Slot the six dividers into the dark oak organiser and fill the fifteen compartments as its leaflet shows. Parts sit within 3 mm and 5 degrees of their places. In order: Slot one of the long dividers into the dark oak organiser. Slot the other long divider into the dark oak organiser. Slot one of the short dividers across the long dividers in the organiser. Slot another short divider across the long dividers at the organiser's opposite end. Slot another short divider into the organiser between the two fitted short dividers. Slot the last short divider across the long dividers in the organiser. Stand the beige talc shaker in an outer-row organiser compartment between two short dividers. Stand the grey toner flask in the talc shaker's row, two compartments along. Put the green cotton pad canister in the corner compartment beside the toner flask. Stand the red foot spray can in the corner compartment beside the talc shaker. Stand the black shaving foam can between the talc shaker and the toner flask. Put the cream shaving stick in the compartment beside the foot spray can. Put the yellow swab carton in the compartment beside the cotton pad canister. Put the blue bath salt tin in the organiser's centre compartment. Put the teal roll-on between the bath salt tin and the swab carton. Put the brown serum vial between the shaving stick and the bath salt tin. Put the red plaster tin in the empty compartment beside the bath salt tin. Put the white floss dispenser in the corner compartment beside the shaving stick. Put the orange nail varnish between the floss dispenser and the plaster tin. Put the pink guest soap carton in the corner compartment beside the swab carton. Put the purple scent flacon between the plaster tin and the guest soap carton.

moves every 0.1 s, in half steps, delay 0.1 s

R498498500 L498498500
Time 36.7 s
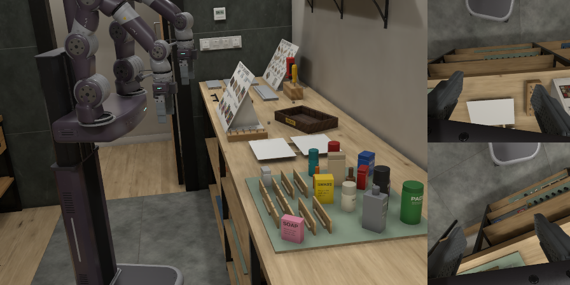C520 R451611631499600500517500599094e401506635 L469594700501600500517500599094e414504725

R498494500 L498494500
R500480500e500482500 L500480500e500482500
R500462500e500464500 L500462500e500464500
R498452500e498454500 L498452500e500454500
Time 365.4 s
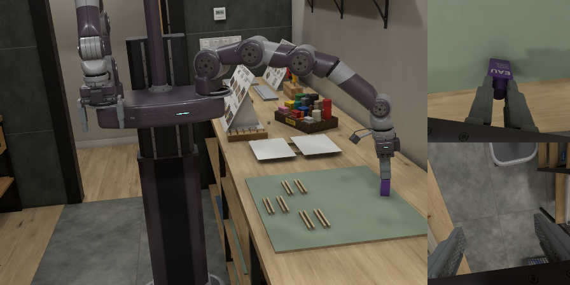C520 R412598570500600501599500510094e402493619 L627655581512599497524500597019e565563607

hold
hold
L497474505500500500504
L494452513
L489438539
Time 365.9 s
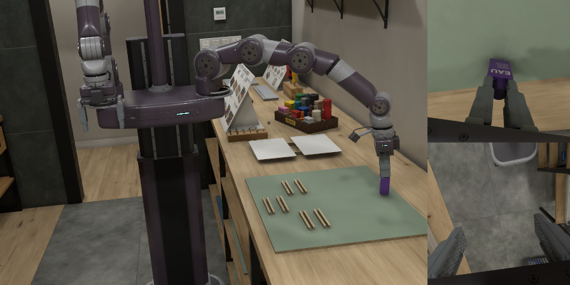C520 R412598570500600501599500510094e402493619 L627651582512599497524500597019e565558607

L482440565
L477448582
L474458588
L473462593
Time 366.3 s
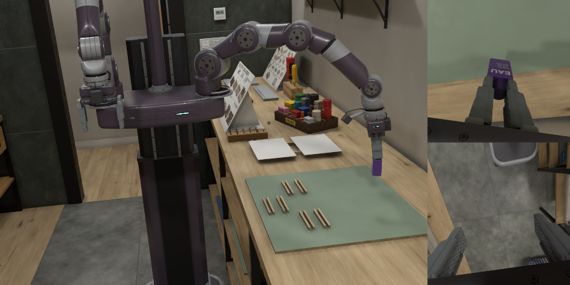C520 R412598570500600501599500510094e402493619 L622641597512599496524501597019e563542616

L473464593
L474474588
L476484580
L483500560
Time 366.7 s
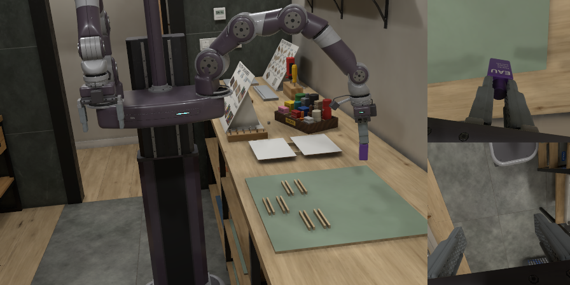C520 R412598570500600501599500510094e402493619 L617636615512599496524501597019e560532627

L489512539
L493512518
hold
hold
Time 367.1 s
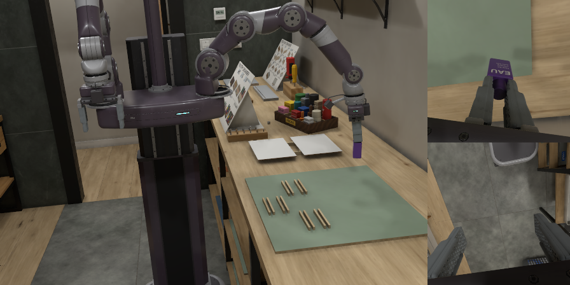C520 R412598570500600501599500510094e402493619 L616638620512599497524500597019e560532629

hold
L498496502
B494500500
B483500500
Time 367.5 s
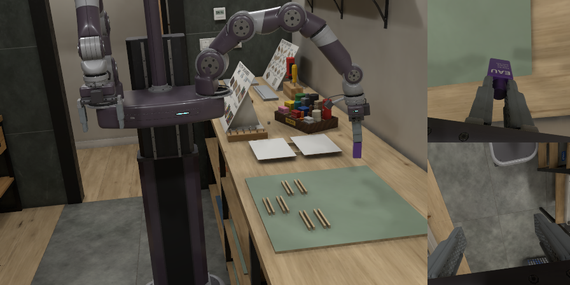C520 R412598570500600501599500510094e402493620 L616638621512599497524500597019e560532630

B471500500
B460500501
B450500501
B442500501
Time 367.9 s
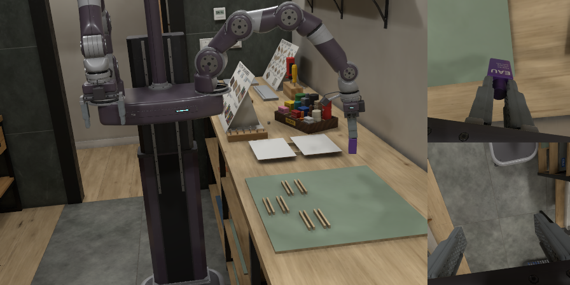C520 R410598586500600501599500510094e400493636 L614638637512599497524500597019e559532647

B437500501
B435500501
L498498498 B434500501
B437500501
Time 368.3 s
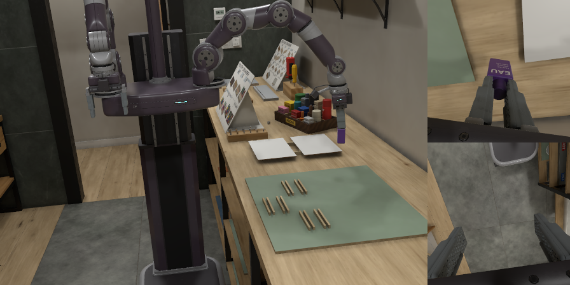C520 R408598614500600501599500511094e398493662 L612638665512599497524500597019e556532673

B441500501
B448500501
B456500501
B467500501
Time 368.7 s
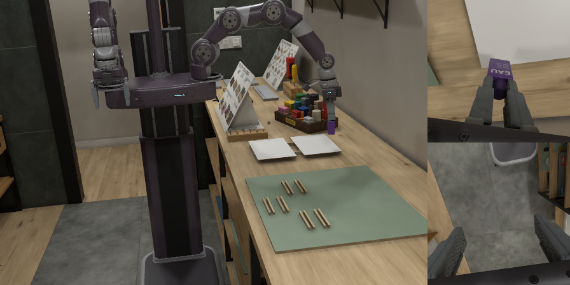C520 R405598637500600501599500511094e395493685 L609638689512599497523501597019e554532696

B479500501
hold
hold
hold
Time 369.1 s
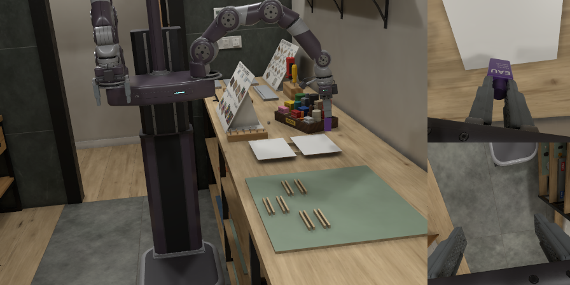C520 R405598641500600501599500511094e395493690 L609638694512599497523500597019e553532702

hold
hold
hold
L493478519500498500500
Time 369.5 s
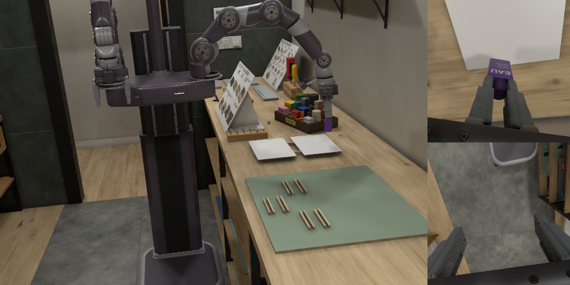C520 R405598641500600501599500511094e395493690 L609638693512599497523500597019e553532702

L487462539500494500500
L479460565500488500500
L473470588500484500500
L471478601500480500500
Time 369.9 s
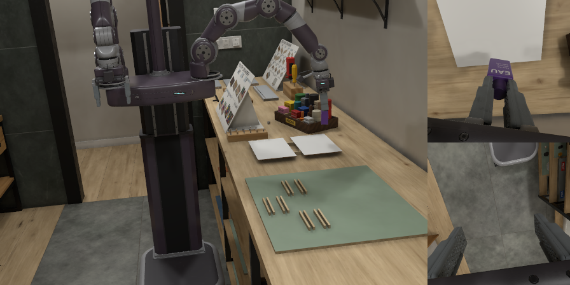C520 R405598641500600501599500511094e395493690 L605631706513599498516500599019e549525709

L470484605500478500500
L470486605502478502500
L470486603502476502500
L469486601502476500500
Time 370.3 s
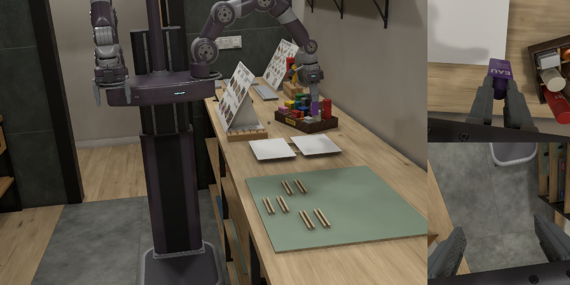C520 R405598641500600501599500511094e395493690 L599628728513599500499501600019e545521721

L469486601502476500500
L469486601502474500500
L472488603500474500500
L472492603500476500500
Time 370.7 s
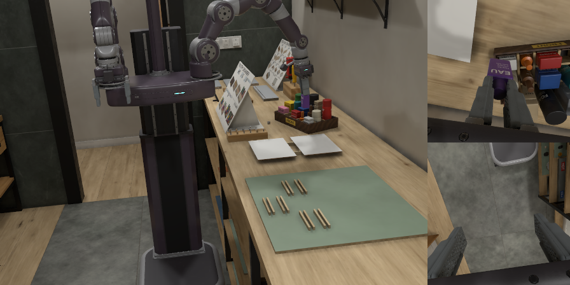C520 R405598641500600501599500511094e395493690 L593626750513599502481501598019e541519732

L472494603502476502500
L470496603502476502500
L471500599502478500500
L473516588502482500500
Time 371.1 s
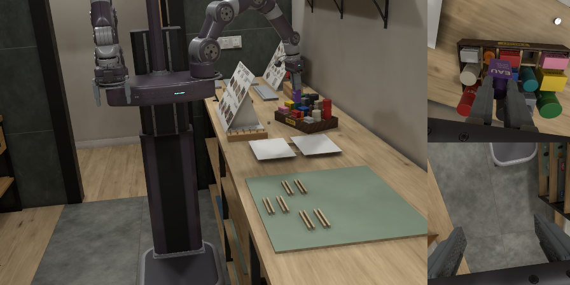C520 R405598641500600501599500511094e395493690 L588626771512599504465501594019e538521743

L477534577502486500500
L484552558502490500500
L488560537502494500500
L491558516
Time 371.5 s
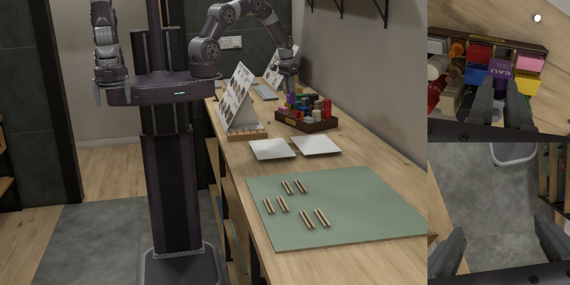C520 R405598641500600501599500511094e395493690 L584636784512599505458500591019e539530751

L495546505502498500500
L498524500
hold
hold
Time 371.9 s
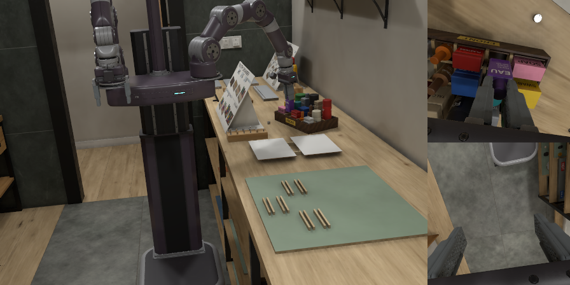C520 R405598641500600501599500511094e395493690 L584642785512599506457500590019e540534753

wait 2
L499498496
hold
L497498496
hold
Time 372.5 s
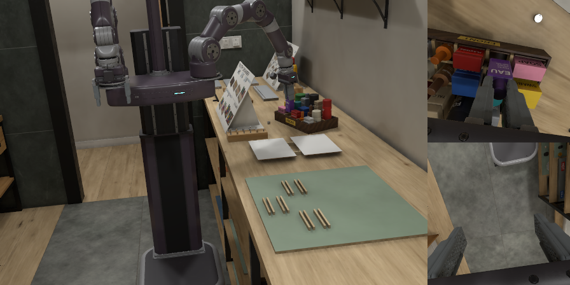C520 R405598641500600501599500511094e395493690 L584642785512599506457500590019e540534753

hold
hold
L501508496500502502500
L501518494501504504500
L501526496
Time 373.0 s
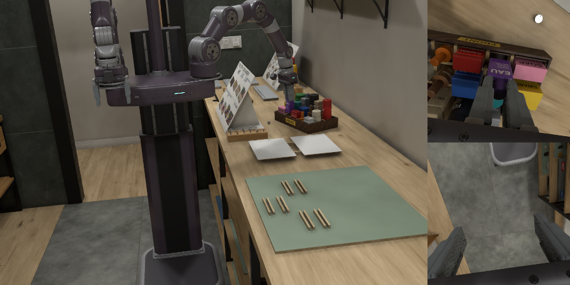C520 R405598641500600501599500511094e395493690 L584644785510599506459499591019e541536753

L500528498
L498532498
L498530498
L497528496
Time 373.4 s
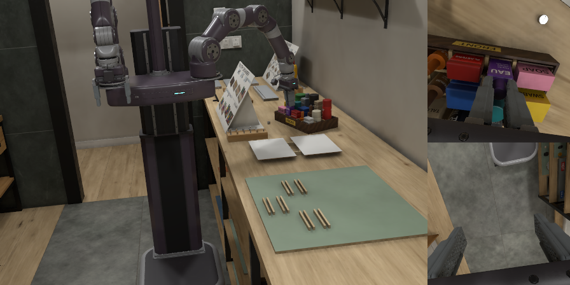C520 R405598641500600501599500511094e395493690 L584651785510599506459499591019e543541754

L497524496
L498520498
L498514498
hold
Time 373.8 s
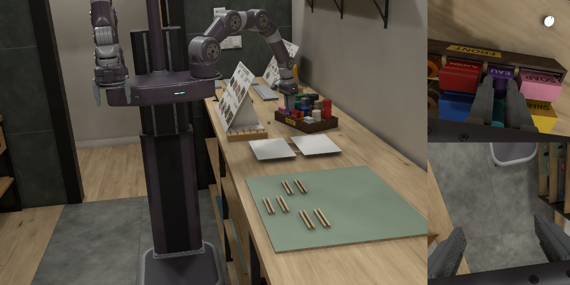C520 R405598641500600501599500511094e395493690 L584656784510599506459499591019e544545755

hold
hold
L498500498500500500511
hold
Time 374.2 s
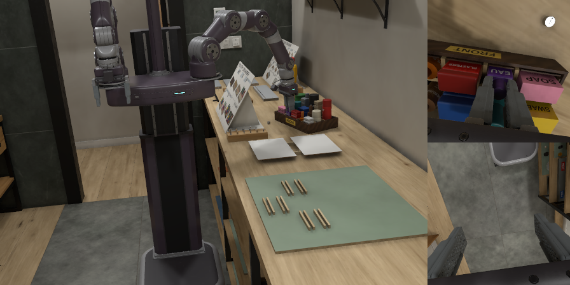C520 R405598641500600501599500511094e395493690 L584656784510599506459498591024e544545754

hold
hold
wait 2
L498472498
L498450498
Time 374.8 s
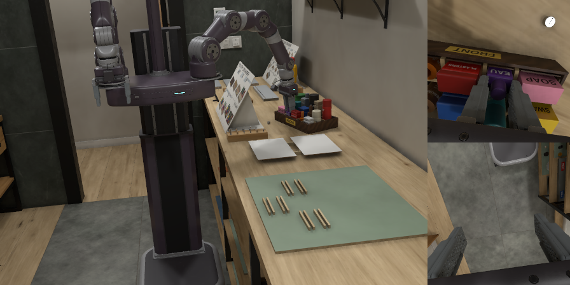C520 R405598641500600501599500511094e395493690 L584656784510599506459499591030e544544754

L498460498
L498484498
hold
hold
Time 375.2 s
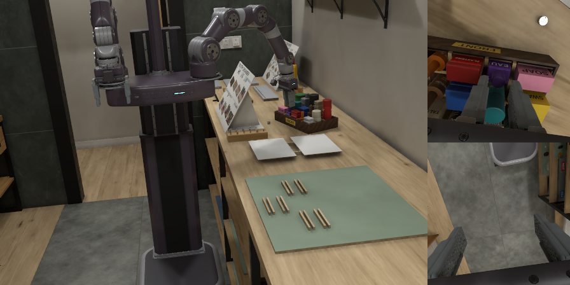C520 R405598641500600501599500511094e395493690 L584650784510599506459499591030e543540754

L494478491498500502540
L487454482497500505540
L483436475497498505540
L481430471497498507531
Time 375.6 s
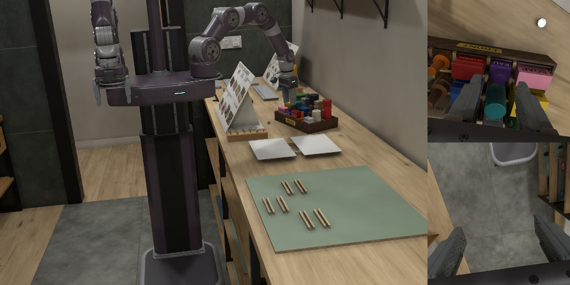C520 R405598641500600501599500511094e395493690 L583644782508600505459499591070e541533751

L481426471495498507500
L481428471495500507500
L481428473495500507500
L481432473495498507500
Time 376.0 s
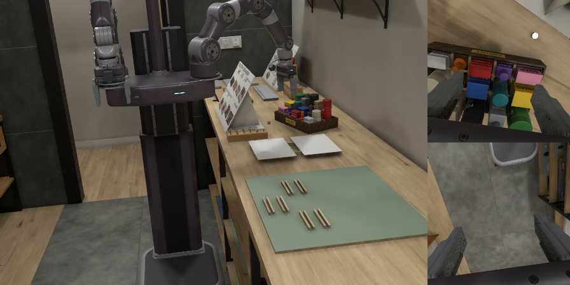C520 R405598641500600501599500511094e395493690 L579629776504600502458499591094e536522746

L484444477495498507500
L487460484
L492478491
hold
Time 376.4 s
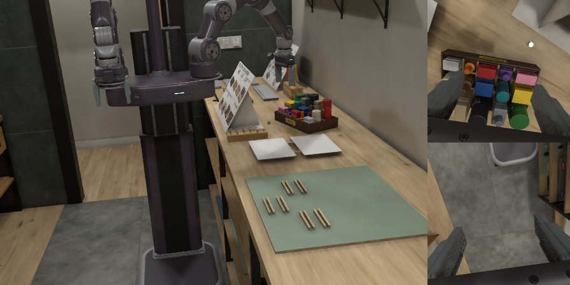C520 R405598641500600501599500511094e395493690 L576619773501600500457500590094e533516743

hold
hold
hold
hold
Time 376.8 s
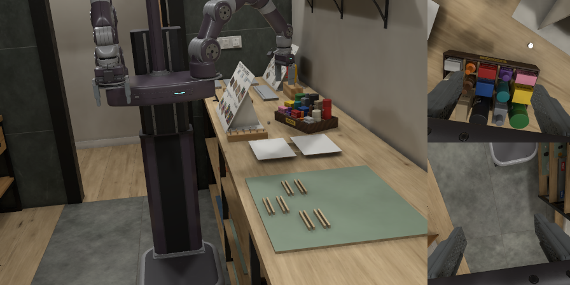C520 R405598641500600501599500511094e395493690 L576619773500600500457500590094e533516743

hold
hold
hold
hold
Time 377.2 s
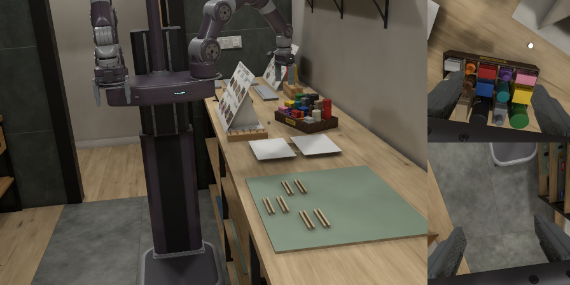C520 R405598641500600501599500511094e395493690 L576619773500600500457500590094e533516743

hold
hold
hold
hold
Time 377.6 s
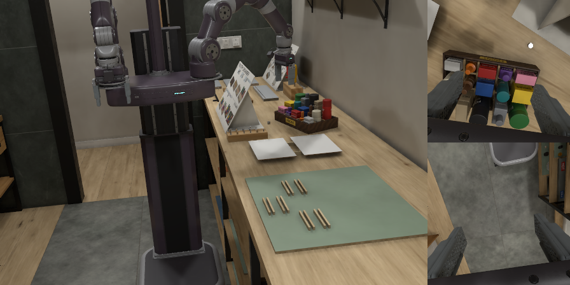C520 R405598641500600501599500511094e395493690 L576619773500600500457500590094e533516743

done
